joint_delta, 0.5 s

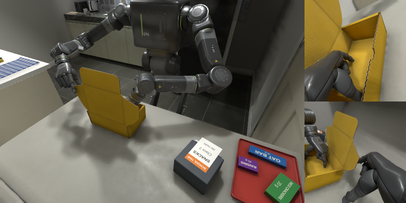R joints 38 53 -38 100 97 -43 -21, 498 -174 145, 12 48 -87, 68 60 43, 71, tips 15 -12 123, 14 103 124, 7 44 74, -10 40 66, -22 39 60. L joints 47 33 -64 101 48 -58 11, 463 52 13, 1 -1 -100, -67 74 -2, 70, tips 15 13 122, 15 -101 125, 6 -43 74, -10 -40 66, -21 -39 60. Torso joints 347. Base. Camera 860 434 537, -68 -39 -62, -48 88 -3

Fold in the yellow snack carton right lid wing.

R401514498700090594959502t501499500i502504499m500500500r500500500l500500500 L491499494491493505501485t503495501i501510502m500500500r500500500l500501500 B500500500
